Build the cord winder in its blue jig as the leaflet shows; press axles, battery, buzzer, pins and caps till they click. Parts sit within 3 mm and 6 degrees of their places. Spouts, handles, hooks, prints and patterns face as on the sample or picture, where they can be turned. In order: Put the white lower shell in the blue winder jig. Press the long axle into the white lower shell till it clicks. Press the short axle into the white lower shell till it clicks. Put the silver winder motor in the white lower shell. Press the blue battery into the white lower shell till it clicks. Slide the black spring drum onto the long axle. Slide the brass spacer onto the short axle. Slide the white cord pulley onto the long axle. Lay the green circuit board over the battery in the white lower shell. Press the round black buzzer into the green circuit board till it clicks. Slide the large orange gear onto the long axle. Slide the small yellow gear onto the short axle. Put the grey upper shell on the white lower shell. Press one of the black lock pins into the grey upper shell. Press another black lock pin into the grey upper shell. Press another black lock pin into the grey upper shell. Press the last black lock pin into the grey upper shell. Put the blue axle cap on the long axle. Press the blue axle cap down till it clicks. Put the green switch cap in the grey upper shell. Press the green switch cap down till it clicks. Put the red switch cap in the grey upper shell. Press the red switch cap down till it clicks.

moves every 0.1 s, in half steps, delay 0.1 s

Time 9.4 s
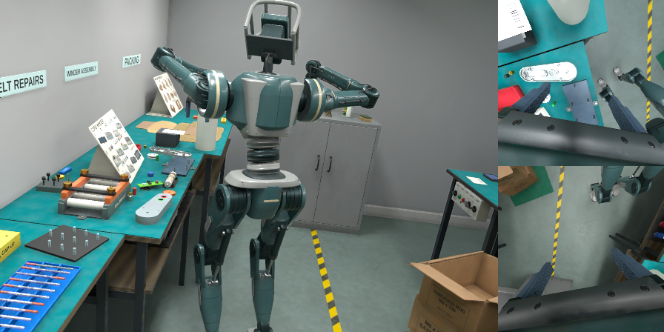C518 R581588767500600500408500461110e642558730 L449615768500600500587500450110e415541703

L478522507502462500500
L478524505500462500500
L476524506500462500500
L476524506500462500500
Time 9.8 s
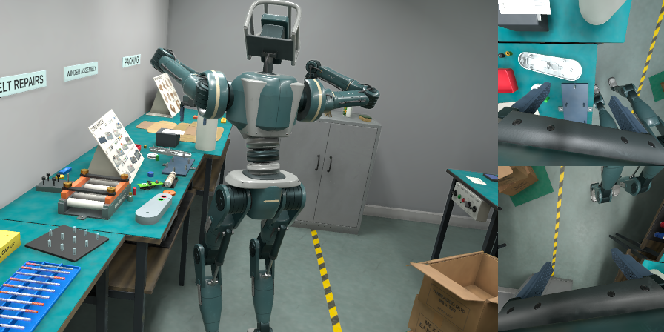C518 R581588767500600500408500461110e642558730 L444620769500600500597500477110e415543704

L476524506500462500500
L476524504500462500500
L476524506500462502500
L478522507500462502500
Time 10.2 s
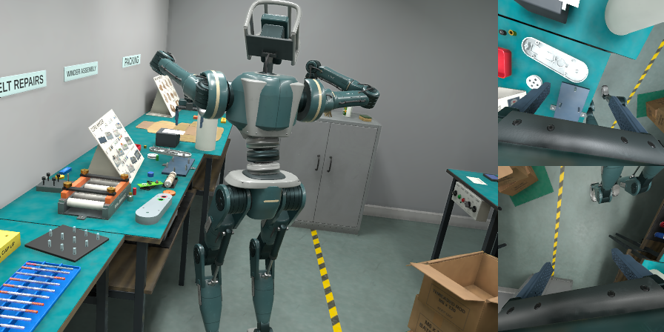C518 R581588767500600500408500461110e642558730 L439625771500600500600500505110e414545704

L478524507502464500500
L478524505502464500500
L476524506500462500500
L478524507500462500500
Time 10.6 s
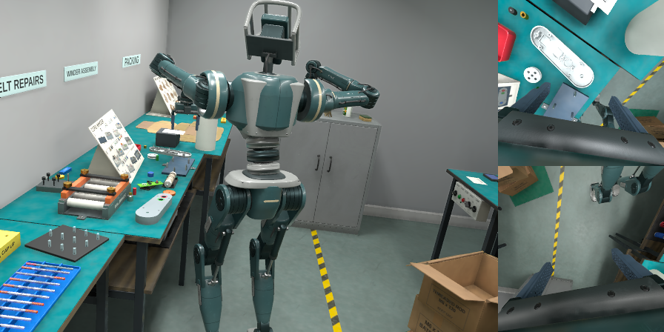C518 R581588767500600500408500461110e642558730 L434630772500600500595500532110e414548705

L476526506500462500500
L476524504500462500500e494526501
L476524506500462500500
L476526506500462500500
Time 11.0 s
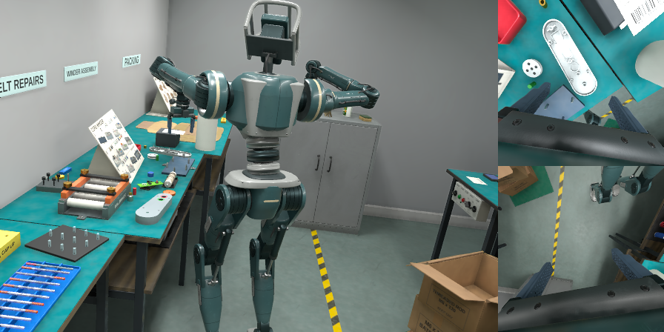C518 R581588767500600500408500461110e642558730 L429635773500600500582500558110e414552705

L478526507500462500500
L478526505500462500500
L476528506500462500500
L476528506502462500500
